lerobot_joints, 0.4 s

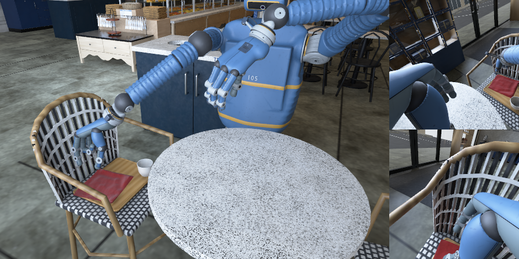R joints 101 -19 -47 70 32 -21 73, 891 -495 643, 33 6 -94, 17 -99 0, 40, tips 27 29 198, 26 121 200, 11 70 120, -19 64 107. L joints 132 32 62 102 103 45 -127, 680 32 980, -7 -20 -98, -94 34 0, 92, tips 27 -15 198, 37 -133 200, 7 -134 199, -22 -134 194. Torso joints 54. Camera 1571 354 1345, -79 -39 -48, -45 90 1
{"right_j1.pos": 101.4, "right_j2.pos": -18.6, "right_j3.pos": -46.5, "right_j4.pos": 70.4, "right_j5.pos": 31.8, "right_j6.pos": -20.7, "right_j7.pos": 72.7, "right_grip.pos": 26, "right_thumb_x.pos": 26.7, "right_thumb_y.pos": 29.0, "right_thumb_z.pos": 198.1, "right_index_x.pos": 26.5, "right_index_y.pos": 120.8, "right_index_z.pos": 199.9, "right_middle_x.pos": 10.8, "right_middle_y.pos": 70.0, "right_middle_z.pos": 119.6, "right_ring_x.pos": -18.5, "right_ring_y.pos": 64.5, "right_ring_z.pos": 106.6, "left_j1.pos": 132.0, "left_j2.pos": 31.6, "left_j3.pos": 61.5, "left_j4.pos": 102.5, "left_j5.pos": 102.6, "left_j6.pos": 45.4, "left_j7.pos": -126.8, "left_grip.pos": 60, "left_thumb_x.pos": 26.5, "left_thumb_y.pos": -15.3, "left_thumb_z.pos": 197.9, "left_index_x.pos": 36.8, "left_index_y.pos": -133.2, "left_index_z.pos": 199.6, "left_middle_x.pos": 7.2, "left_middle_y.pos": -133.7, "left_middle_z.pos": 199.3, "left_ring_x.pos": -21.8, "left_ring_y.pos": -134.5, "left_ring_z.pos": 193.7, "t1.pos": 54.1}

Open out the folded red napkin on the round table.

{"right_j1.pos": 98.2, "right_j2.pos": -17.9, "right_j3.pos": -47.7, "right_j4.pos": 68.1, "right_j5.pos": 32.0, "right_j6.pos": -19.7, "right_j7.pos": 74.4, "right_grip.pos": 26, "right_thumb_x.pos": 26.8, "right_thumb_y.pos": 28.9, "right_thumb_z.pos": 198.1, "right_index_x.pos": 26.9, "right_index_y.pos": 120.8, "right_index_z.pos": 199.9, "right_middle_x.pos": 10.0, "right_middle_y.pos": 70.1, "right_middle_z.pos": 119.7, "right_ring_x.pos": -18.5, "right_ring_y.pos": 64.5, "right_ring_z.pos": 105.9, "left_j1.pos": 132.0, "left_j2.pos": 31.5, "left_j3.pos": 61.6, "left_j4.pos": 102.4, "left_j5.pos": 102.9, "left_j6.pos": 45.6, "left_j7.pos": -127.0, "left_grip.pos": 60, "left_thumb_x.pos": 26.6, "left_thumb_y.pos": -15.4, "left_thumb_z.pos": 197.9, "left_index_x.pos": 36.8, "left_index_y.pos": -133.4, "left_index_z.pos": 199.7, "left_middle_x.pos": 7.2, "left_middle_y.pos": -133.4, "left_middle_z.pos": 199.3, "left_ring_x.pos": -21.7, "left_ring_y.pos": -134.7, "left_ring_z.pos": 193.7, "t1.pos": 54.3}
